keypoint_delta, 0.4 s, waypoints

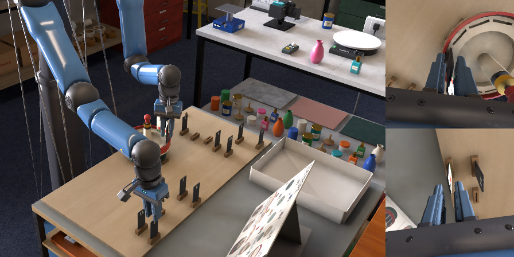R -60 945 1005, 9 99 5, -80 4 60, 18. L -41 939 1425, -1 100 -9, -99 0 12, 18. Base. Camera 1066, 3 54 84, 100 -6 0

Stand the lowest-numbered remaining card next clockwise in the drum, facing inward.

L498485504505499495505498495 B500500500
